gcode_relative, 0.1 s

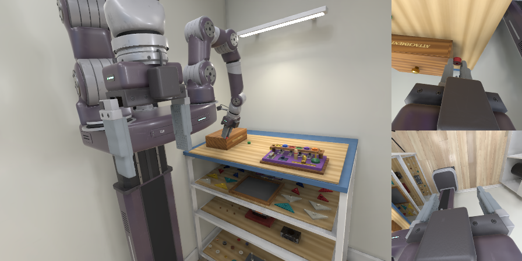R 330 -246 315, 0 0 -100, 0 -100 0, 94. L -26 470 112, -46 7 -89, -14 -99 -1, 19. Base. Camera 551 -401 405, -66 72 -23, 75 65 -11

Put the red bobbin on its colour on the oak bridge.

T2 G91 G1 X25.8 Y4.7 Z-0.3 A0.0 B0.1 C-0.9 S14.2
